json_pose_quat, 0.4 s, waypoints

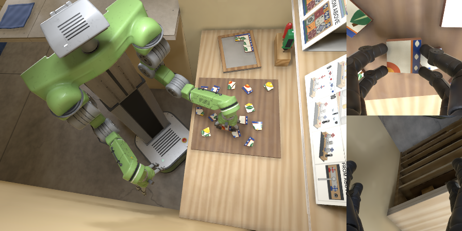R 391 -200 972, 0 0 -100, -19 98 0, 126, tips 18 -74 147, 18 74 147, -18 74 147, -18 -74 147. L 455 277 937, 1 0 -100, 84 54 1, 43, tips 19 28 147, 18 -31 146, -18 -32 146, -18 30 146. Base. Camera 690 -50 2050, -40 13 -91, 66 73 -18
{"right": {"position": [0.391, -0.200, 0.972], "rotation": [0.001, 0.095, -0.995, 0.001], "gripper": 0.126, "thumb": [0.018, -0.074, 0.147], "index": [0.018, 0.074, 0.147], "middle": [-0.018, 0.074, 0.147], "ring": [-0.018, -0.074, 0.147]}, "left": {"position": [0.455, 0.277, 0.937], "rotation": [0.004, 0.479, 0.878, 0.005], "gripper": 0.043, "thumb": [0.019, 0.028, 0.147], "index": [0.018, -0.031, 0.146], "middle": [-0.018, -0.032, 0.146], "ring": [-0.018, 0.030, 0.146]}, "base": [0.000, 0.000, 0.000]}

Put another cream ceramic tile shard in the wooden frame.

{"left": {"position": [0.393, 0.408, 0.936], "rotation": [0.003, 0.444, 0.896, 0.010], "gripper": 0.028, "thumb": [0.019, 0.018, 0.145], "index": [0.018, -0.017, 0.143], "middle": [-0.018, -0.019, 0.144], "ring": [-0.018, 0.017, 0.144]}}
